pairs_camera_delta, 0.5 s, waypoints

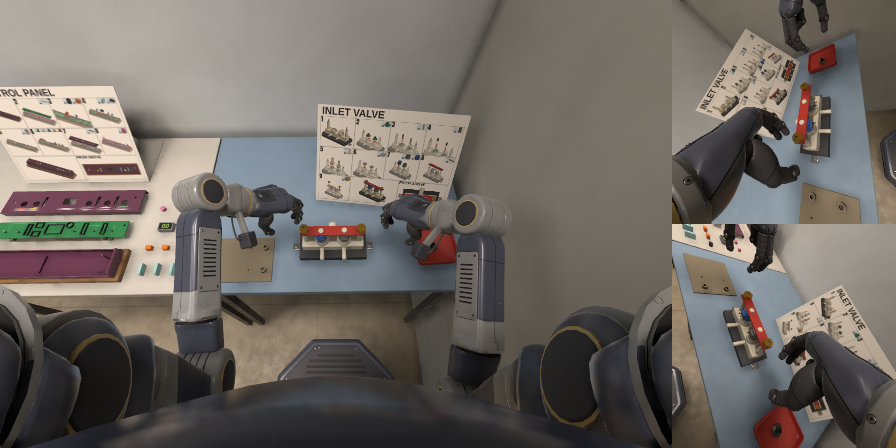R 149 19 686, 0 47 88, -65 -67 35, 49, tips 14 15 125, 24 79 125, 6 79 125, -10 40 66, -21 39 59. L -127 1 696, 0 46 89, -82 50 -26, 50, tips 15 -14 124, 24 -79 126, 7 -80 125, -10 -41 66, -21 -39 59. Base. Head 0 62. Camera 818, 0 -47 -88

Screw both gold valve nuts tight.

R: position x=+12 y=+7 z=-3 rotation rx=-0.4 ry=+0.2 rz=-0.1 grip=+1 thumb thumb_x=+0 thumb_y=+0 thumb_z=+0 index index_x=+0 index_y=+0 index_z=+0 middle middle_x=+0 middle_y=+1 middle_z=+0 ring ring_x=+0 ring_y=+0 ring_z=-1 little little_x=+0 little_y=+0 little_z=-1 | L: position x=-48 y=+28 z=-14 rotation rx=+0.0 ry=-7.3 rz=-14.0 grip=+1 thumb thumb_x=+0 thumb_y=+0 thumb_z=+0 index index_x=+0 index_y=+0 index_z=+0 middle middle_x=+0 middle_y=+0 middle_z=+0 ring ring_x=+0 ring_y=+0 ring_z=+0 little little_x=-1 little_y=+0 little_z=+0 | base forward=+0 left=+0 turn_left=+0.0 | head pan=-0.1 tilt=-0.1
